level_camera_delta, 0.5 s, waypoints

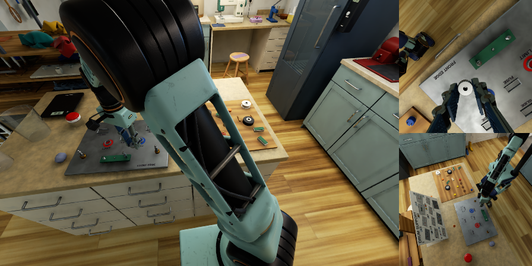R -264 496 394, 0 100 0, -94 0 33, 28. Base. Camera 611, 0 74 67, 100 0 0

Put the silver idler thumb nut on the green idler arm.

R384506480500467500492 B500500500
